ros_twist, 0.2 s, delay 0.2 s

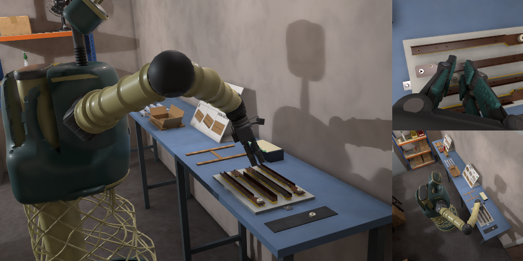R 667 -265 92, 34 -8 -94, -21 -98 1, 17. Base. Camera 272 -1576 619, 13 95 -28, 99 -15 -7

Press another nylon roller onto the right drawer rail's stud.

twist: {linear: {x: 0.006, y: 0.106, z: -0.060}, angular: {x: 0.02, y: 0.00, z: 0.06}}
gripper: {position: 0.000}
cmd_vel: {linear: {x: 0.000, y: 0.000}, angular: {z: 0.00}}
